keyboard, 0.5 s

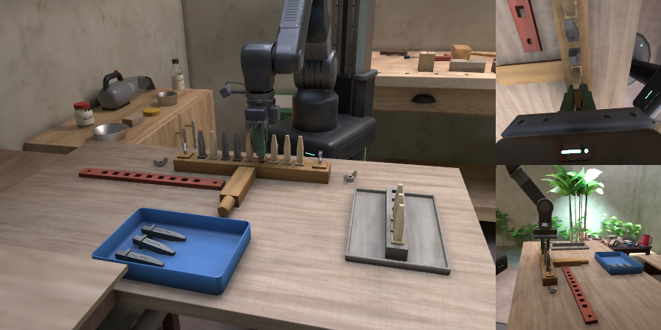R 18 402 971, 0 100 0, 27 0 96, 13. Base. Camera 469, -2 41 91, 100 4 0

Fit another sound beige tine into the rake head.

> f5 z21
